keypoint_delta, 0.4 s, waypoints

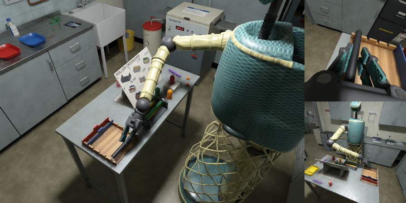R -158 1024 728, -45 59 -67, -83 0 55, 24. Base. Camera 1105, 0 70 72, 100 0 0

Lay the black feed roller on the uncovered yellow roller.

R517440537480500513520500487 B500500500
